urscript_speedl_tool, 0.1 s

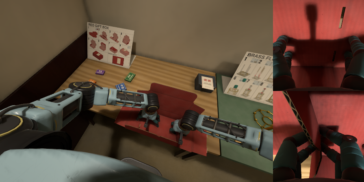R 241 695 212, 4 99 10, -95 0 33, 0, tips 18 -6 129, 19 8 129, -19 6 130, -19 -10 130. L 74 699 279, 0 100 0, -95 0 32, 112, tips 19 66 131, 19 -66 131, -19 -65 131, -19 66 132. Base. Head 20 54. Camera 1473, 0 81 58, 100 0 0

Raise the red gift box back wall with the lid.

speedl(in_tool([0.000, 0.000, 0.000, 0.00, 0.00, 0.00]), a=5) # right
rq_move(255) # right
set_thumb([0.006, 0.021, -0.002]) # right
set_index([0.000, 0.000, 0.000]) # right
set_middle([0.000, -0.028, -0.018]) # right
set_ring([0.000, 0.000, 0.000]) # right
speedl(in_tool([0.000, 0.000, 0.000, 0.00, 0.00, 0.00]), a=5) # left
rq_move(24) # left
set_thumb([0.000, 0.000, 0.000]) # left
set_index([0.000, 0.000, 0.000]) # left
set_middle([0.000, -0.012, 0.001]) # left
set_ring([0.000, 0.000, 0.000]) # left
set_base([0.000, 0.000, 0.00])
set_head([0.00, 0.00])
